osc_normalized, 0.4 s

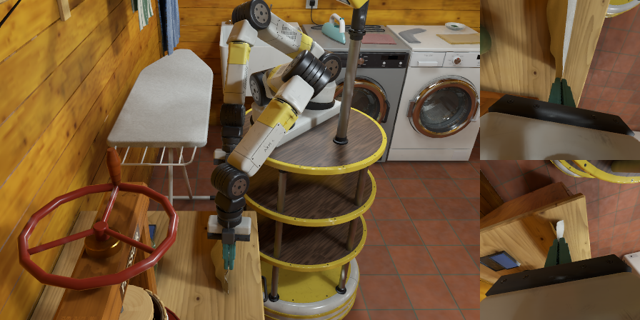R 5 436 114, -22 27 -94, -77 -64 -1, 2. L -227 668 110, -5 7 -100, -77 -64 0, 2. Camera -846 1279 986, 59 -61 -53, -72 -70 1

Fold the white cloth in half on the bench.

[-0.112, -0.201, 0.160, -0.009, -0.001, 0.035, 0.95, -0.112, -0.202, 0.156, 0.004, 0.009, 0.029, 0.94]
